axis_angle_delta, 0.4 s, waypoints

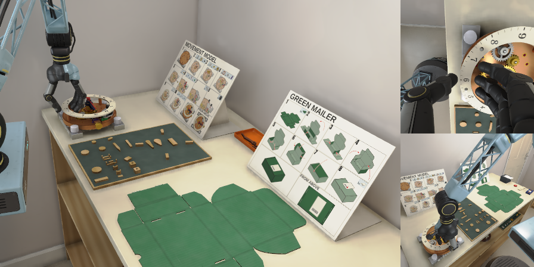R 298 556 90, -1 0 -100, 98 20 -1, 34, tips 0 -32 176, 30 30 178, 0 25 178, -30 29 178. Base. Camera 290 -1027 804, 29 83 -47, 95 -31 5

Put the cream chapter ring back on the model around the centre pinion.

position: 0.0 0.0 0.3; gripper: 4.0; thumb: 0.0 -0.1 0.0; index: 0.0 0.1 0.0; middle: 0.0 0.5 0.0; ring: 0.0 0.2 0.0
base: 0.0 0.0 0.0
